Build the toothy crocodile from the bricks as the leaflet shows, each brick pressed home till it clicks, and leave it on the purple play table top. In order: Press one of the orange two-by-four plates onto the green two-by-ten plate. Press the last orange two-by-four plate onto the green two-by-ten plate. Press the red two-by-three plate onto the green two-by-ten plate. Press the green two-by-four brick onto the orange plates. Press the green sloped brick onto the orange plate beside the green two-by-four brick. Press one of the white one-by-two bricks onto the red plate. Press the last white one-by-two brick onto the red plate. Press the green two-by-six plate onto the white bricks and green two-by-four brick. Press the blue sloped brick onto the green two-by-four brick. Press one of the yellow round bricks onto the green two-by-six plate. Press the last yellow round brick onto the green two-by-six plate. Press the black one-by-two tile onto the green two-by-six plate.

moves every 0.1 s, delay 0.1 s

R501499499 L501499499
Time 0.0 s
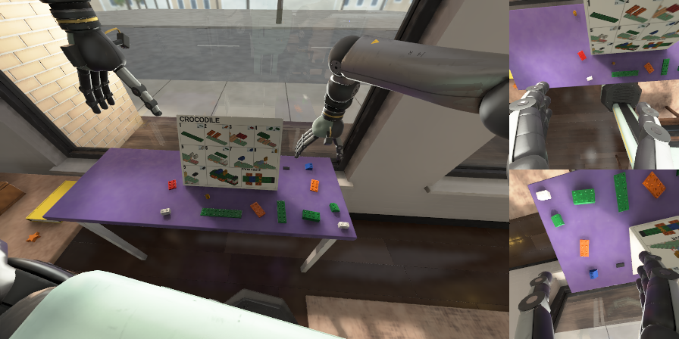C547 R557603364500600500402500521126t500425645i523574647m500574647r477574647e587523297 L422550349500600500598500478126t500576645i523426647m500426647r477426647e403482275

Ri500503499r500503499
Ri500511495r500511495
Ri500517491r500517491
Ri500521487r500521487
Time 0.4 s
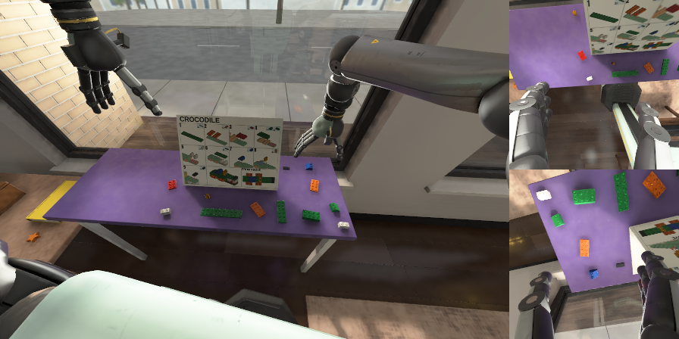C547 R557603364500600500402500521126t500425645i523582643m500574647r477582643e587523297 L423550349500600500598500478126t500576645i523426647m500426647r477426647e403482275

Ri500517489r500517489
Ri500512492r500512492
Ri500507494r500507494
Ri500504496r500504496
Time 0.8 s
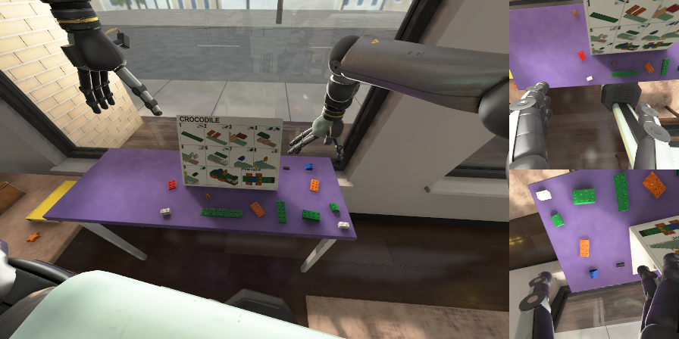C547 R557603364500600500402500521126t500424645i523600631m500574647r477600631e587523298 L422550349500600500598500478126t500576645i523426647m500426647r477426647e403482275

hold
R504503495t500504500m500496500
R509507491t500507500m500493500e511499495
R516513487501501500500t500510500m500490500e518494490
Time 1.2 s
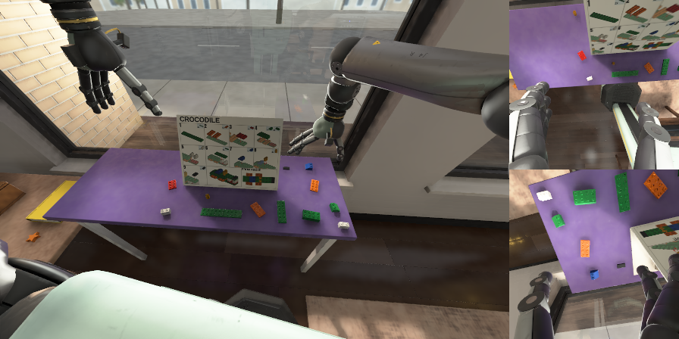C547 R558604363500600500402500521124t500428645i523602629m500570647r477602629e590523296 L423550349500600500598500478126t500576645i523426647m500426647r477426647e403482275

R523518482501502500500t500511500m500490500e523493487
R530523476500505500500t500509500m500490500e529497484
R536528472500508501500t500508500m500489500e535505482 L501499498
R539531471500510501500t500506499m500489499
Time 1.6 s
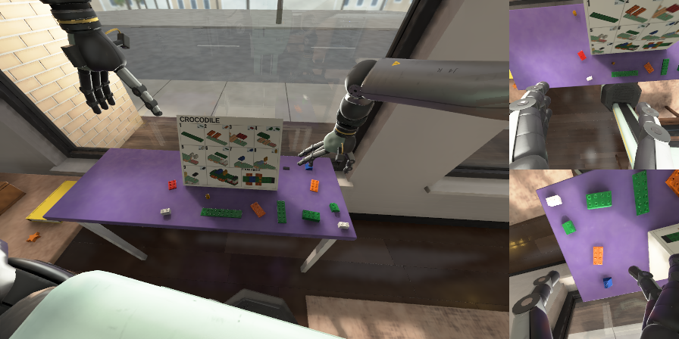C547 R571615354500600501404500528101t500439646i523602629m500557647r477602629e603522289 L423550349500600500598500478126t500576645i523426647m500426647r477426647e403482275

R540532470500510501500t500506499m500489499
R535528473500509500500t500506499m500489498
R529523477500506500500t500507500m500489495
R523518482500503500500t500508500m500489490
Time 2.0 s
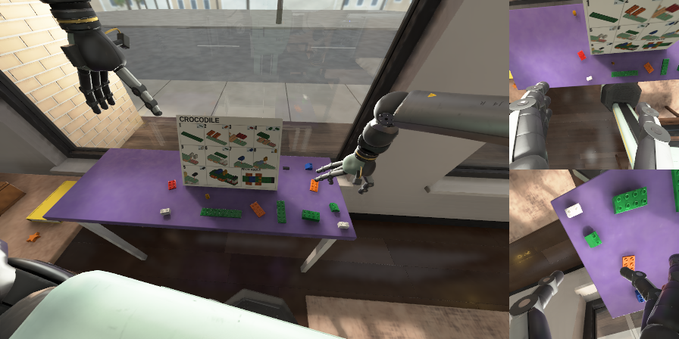C547 R584626344500600500408500540083t500445645i523602629m500545645r477602629e614527282 L422550349500600500598500478126t500576645i523426647m500426647r477426647e402482275

R517513486t500509500m500489487
R509507492t500510496m500490489
R503502497t500510493m500496493
Rt500509490m500497497
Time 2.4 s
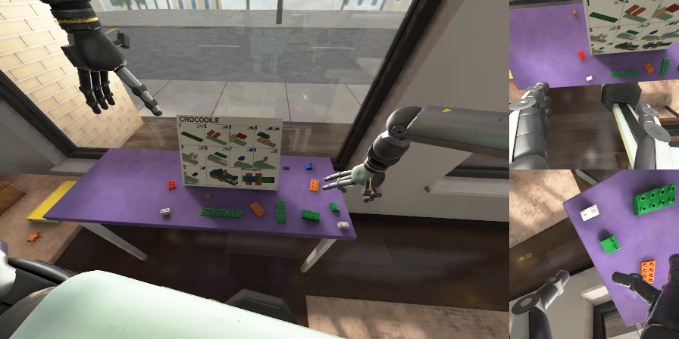C547 R590631339500600501409499541056t500456642i523602629m500530631r477602629e621531277 L422550349500600500598500478126t500576645i523426647m500426647r477426647e402482275

Rt500509488
Rt500509489m500499500
R500499499t500506498i500500501m500496499r500500501
Rt500505503i500498502m500487496r500498502
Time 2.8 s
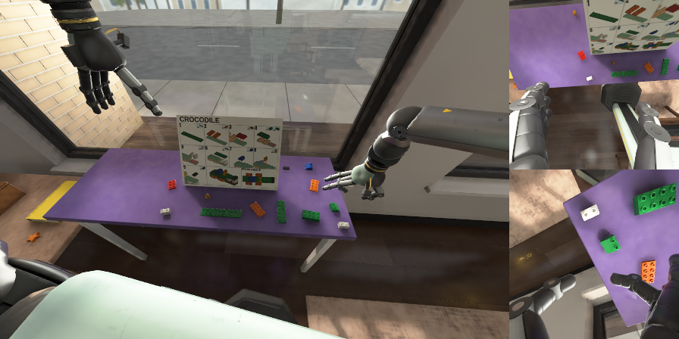C547 R591631339500600500409500541045t500467630i523603629m500530630r477603629e621531277 L423550349500600500598500478126t500576645i523426647m500426647r477426647e403482275

R500498498t500497502i500500501m500501500r500500501
Rt500500497m500504501
Rt500500496
hold
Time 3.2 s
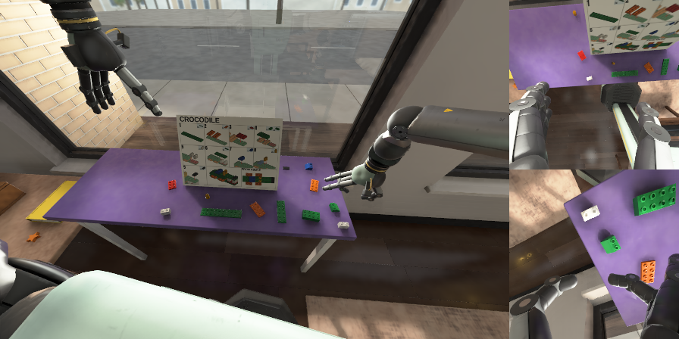C547 R591631339500600501409500541043t500468630i523603629m500528630r477603629e621531277 L423550349500600500598500478126t500576645i523426647m500426647r477426647e403482275

Rt500501499
B501501501
B508507507
B519518515
B528527522
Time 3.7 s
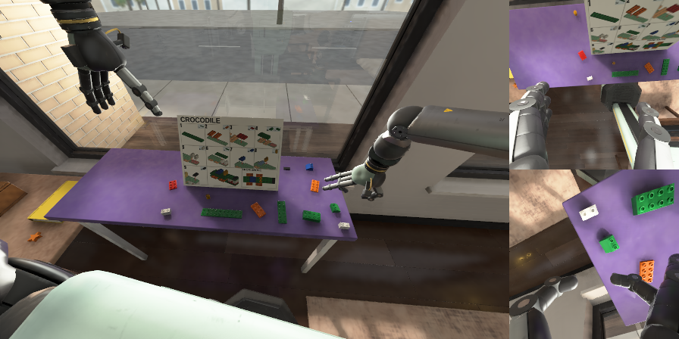C547 R590631340499600501409499541043t500469629i523603629m500530630r477603629e619531281 L422549349500600501598500478126t500576645i523426647m500426647r477426647e400482278

B532531526
B529527523
B519517514
hold
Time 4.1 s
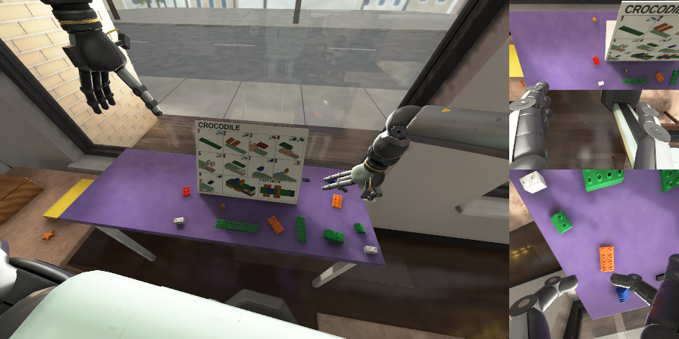C548 R591631338500600500409500541043t500469629i523603629m500530630r477603629e622531276 L423551348501600499598499479126t500576645i523426647m500426647r477426647e403481273

hold
hold
hold
hold
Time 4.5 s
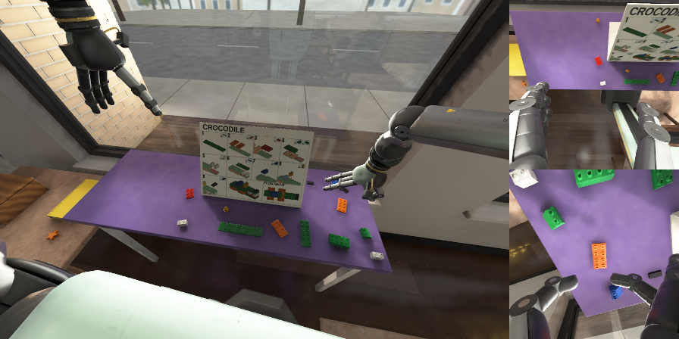C547 R591631339499600501409499541043t500469629i523603629m500530630r477603629e621531277 L423549348500600501598500478126t500576645i523426647m500426647r477426647e402482276

hold
hold
hold
R501499498500500500500
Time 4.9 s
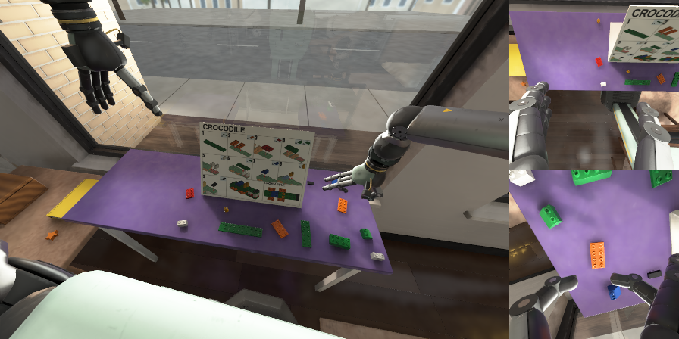C547 R591631339500600500409500541043t500469629i523603629m500530630r477603629e621531276 L423550349500600500598500478126t500576645i523426647m500426647r477426647e403482275

hold
R499502500
R496508502
R494516503
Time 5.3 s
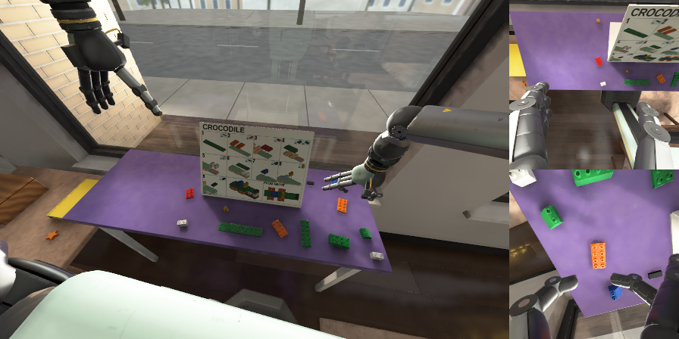C547 R590632339500600500409500541043t500469629i523603629m500530630r477603629e621532278 L423550349500600500598500478126t500576645i523426647m500426647r477426647e403482275

R495523503
R497527502
R498530501
R500529499
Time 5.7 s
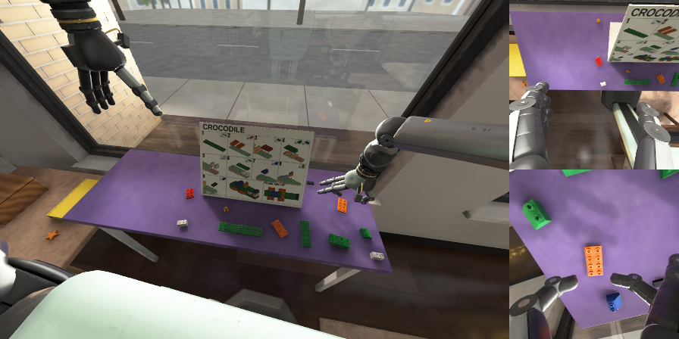C547 R588642341500600500409500541043t500469629i523603629m500530630r477603629e619538282 L423550349500600500598500478126t500576645i523426647m500426647r477426647e403482275

R500523499
R500514499
hold
hold
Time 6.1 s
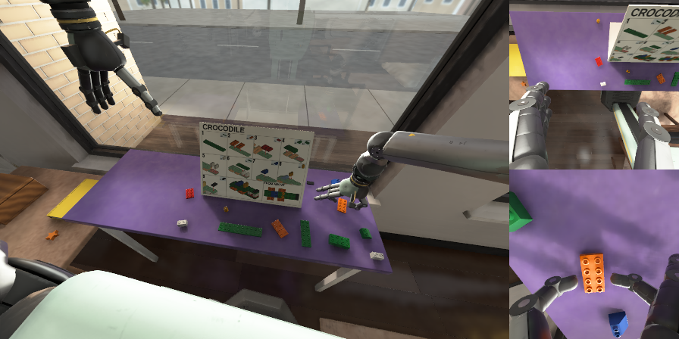C547 R588651341500600500409500541043t500469629i523603629m500530630r477603629e618543283 L423550349500600500598500478126t500576645i523426647m500426647r477426647e403482275

R500499499
hold
R500500499
hold
R500501499
R500502499
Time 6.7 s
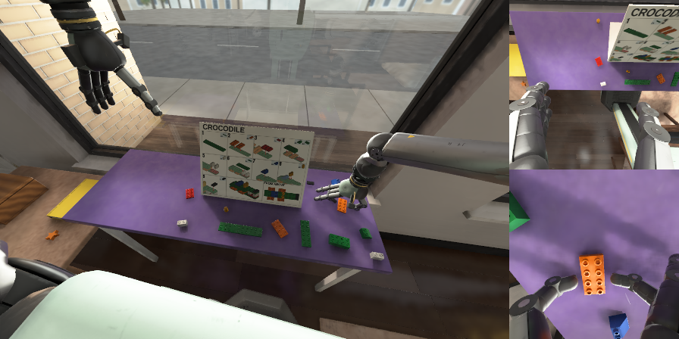C547 R588652341500600500409500541043t500469629i523603629m500530630r477603629e618543283 L423550349500600500598500478126t500576645i523426647m500426647r477426647e403482275

R500502499
R500501499
R500501499
hold
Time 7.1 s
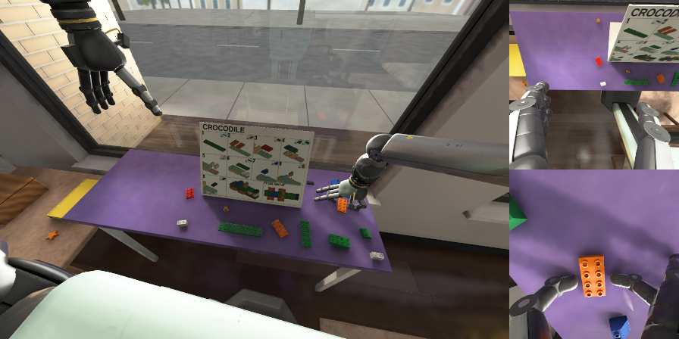C547 R588653341500600500409500541043t500469629i523603629m500530630r477603629e618544283 L423550349500600500598500478126t500576645i523426647m500426647r477426647e403482275

hold
Rm500500501
R499499498t500503500m500499501
Rt500506500m500495501
R500499499t500510500m500492500
R501497499t500511500m500489500
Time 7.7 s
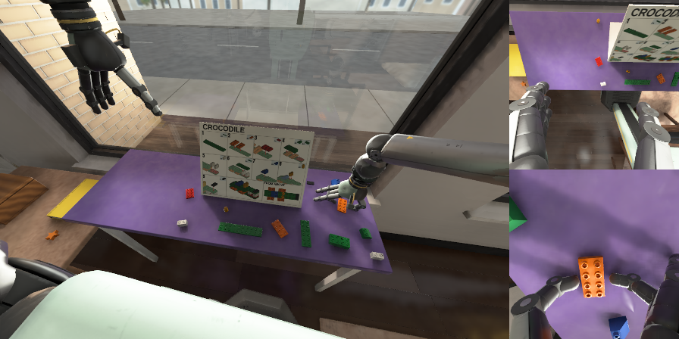C547 R588652340500600500409500541035t500473629i523603629m500526631r477603629e618543283 L423550349500600500598500478126t500576645i523426647m500426647r477426647e403482275

R501495499t500510500m500488500
R500491499t500508500m500495500
R499489499t500496498i500499501m500498498r500499501
R499487500t500497497i500496503m500494495r500496503
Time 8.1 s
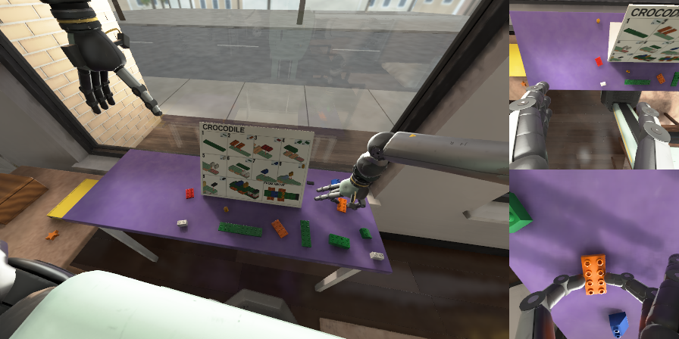C547 R588650340500600500409500541024t500479631i523603629m500521633r477603629e619542283 L423550349500600500598500478126t500576645i523426647m500426647r477426647e403482275

R500487500t500498497i500494505m500493495r500494505
R500492499t500504497i500494505m500492497r500494505
R500497499t500506498i500494505r500494505
Ri500494505r500494505
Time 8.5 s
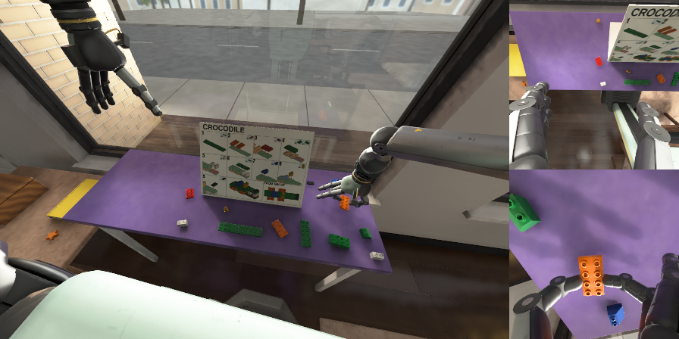C547 R588646340500600500409500541025t500476629i523596635m500518630r477596635e619540282 L423550349500600500598500478126t500576645i523426647m500426647r477426647e403482275

Rt500507498i500493505m500493498r500493505
R500498499t500505498i500493505r500493505
R500489499i500496503m500493498r500496503
R499479497t500503499i500497502m500494498r500497502
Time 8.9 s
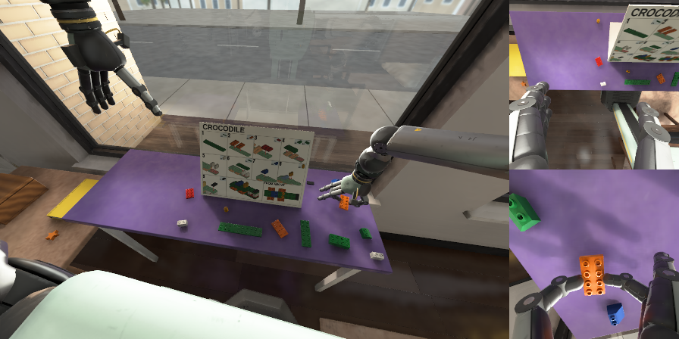C547 R588644340500600500409500541025t500477629i523589640m500519631r477589640e619539281 L423550349500600500598500478126t500576645i523426647m500426647r477426647e403482275

R496474491i500500499r500500499
R491476483t500502499i500503498m500495498r500503498
R485482473i500502499r500502499e506489490
R480490465499499500500i500499500m500496498r500499500e506491490
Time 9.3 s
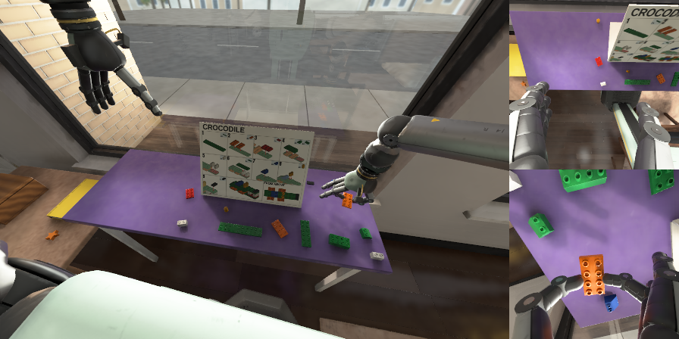C547 R584635334500600501409500541025t500476629i523591639m500519631r477591639e622534277 L422550349500600500598500479126t500576645i523426647m500426647r477426647e403482275

R475495465499498500500i500502498r500502498
R470498470499497500500
R461499476499497500500i500500499r500500499
R455500483500497500500i500498501m500496499r500498501
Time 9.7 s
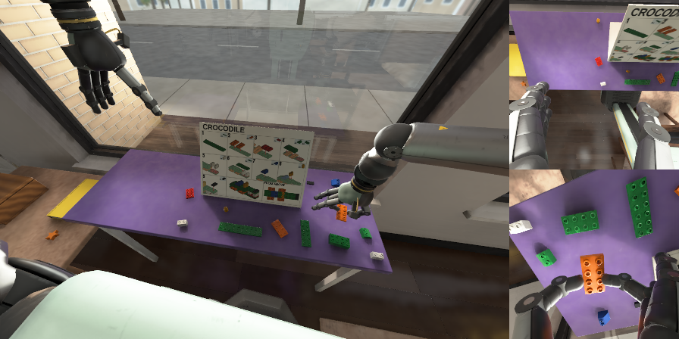C547 R571634321500600500407500538020t500478628i523591638m500516630r477591638e622533277 L423550349500600500598500478126t500576645i523426647m500426647r477426647e403482276

R448500488500496500500t500502500i500498501r500498501e472496527
R502499500500500500500t500501501i500513490m500500501r500513490
Rt500504501m500499501
Rt500505500
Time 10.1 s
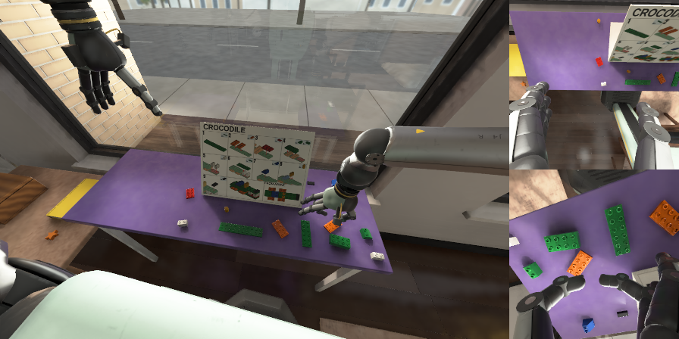C547 R566634319501600500407501537017t500479629i523598633m500515630r477598633e620532279 L423550349500600500598500479126t500576645i523426647m500426647r477426647e403482275

Rt500501500i500505497m500499500r500505497
Rt500502499i500499501m500497499r500499501
Ri500497503m500497499r500497503
R498496499t500500499i500497502m500500499r500497502
